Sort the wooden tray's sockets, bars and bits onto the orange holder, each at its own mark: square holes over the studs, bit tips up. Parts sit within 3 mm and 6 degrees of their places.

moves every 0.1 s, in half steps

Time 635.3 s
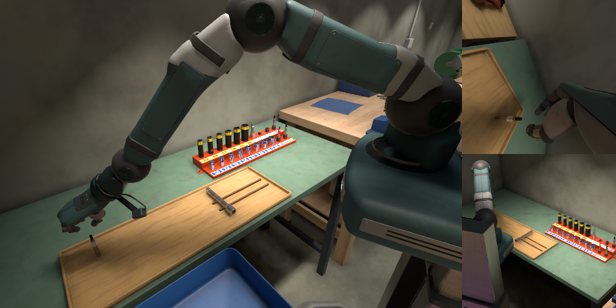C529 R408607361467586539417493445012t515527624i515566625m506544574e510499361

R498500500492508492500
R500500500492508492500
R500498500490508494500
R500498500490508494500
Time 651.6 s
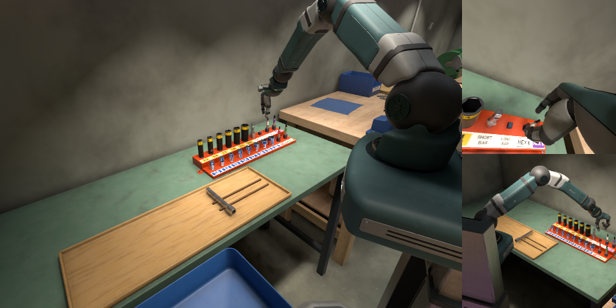C529 R537599528495600500480499598019t515523624i515571626m506543574e567492433

R459502437500490500500
R462504439500490500500
R461506437500488500500
R461508437500488500500
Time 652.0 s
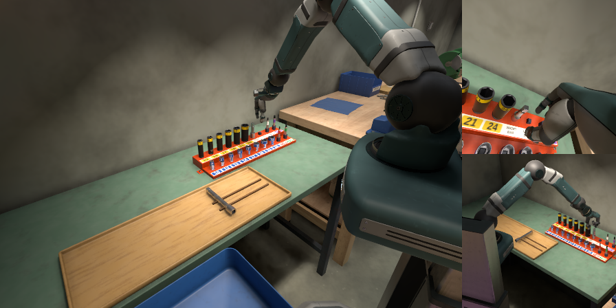C529 R528600513495600500472499596019t515523624i515570626m506543574e563486428

R456508430500486500500
R452510421500484500500
R446512414500482500500
R443514408500482500500
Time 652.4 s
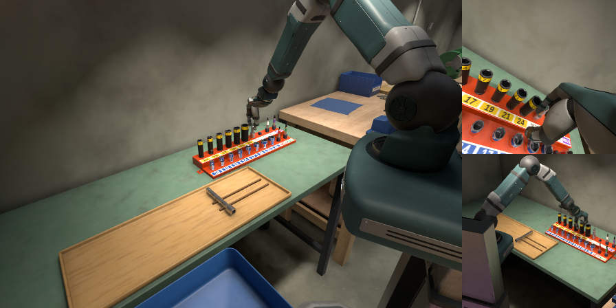C529 R518602497496600501461498592019t515523624i515570626m506543574e559481422

R440514407500480500500
R440514405502480500500
R442514404502478500500
R442514404500478500500
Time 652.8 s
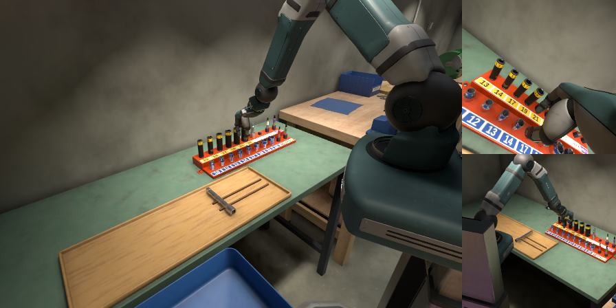C529 R507605478496600502448497585019t515523624i515570626m506543574e552478416

R440514405500478500500
R440514405500478500500
R443512410500478500500
R448512415500478500500
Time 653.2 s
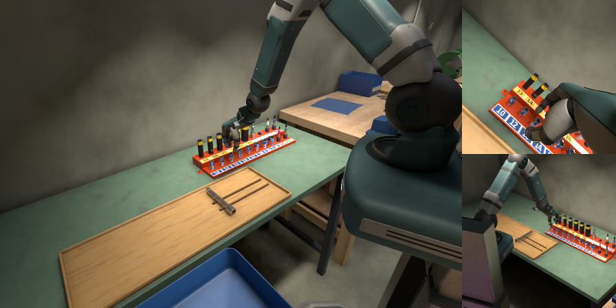C529 R495607459496600502435496576019t515523624i515570626m506543574e545477409

R452512421500480500500
R454514424500480500500
R455516428500480500500
R456518430500482502500
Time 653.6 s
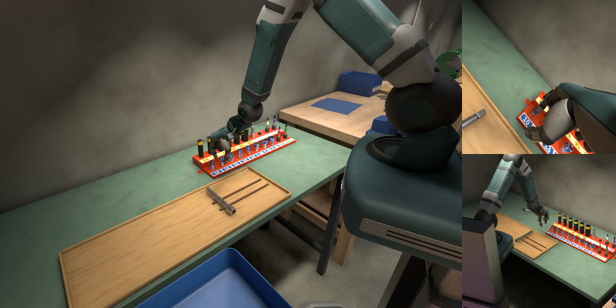C529 R486610443497600502424496565019t515523624i515570626m506543574e539478403

R458522430500482502500
R460526433500482500500
R467534446500486500500
R475538461500490502500
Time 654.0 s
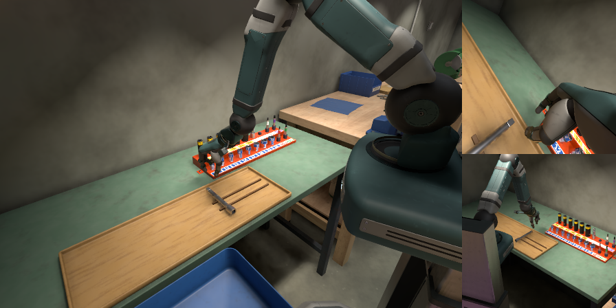C529 R478616430496600502417495556019t515523624i515570626m506543574e531482399

R487534476
R494524491500498500500
R500512498
hold
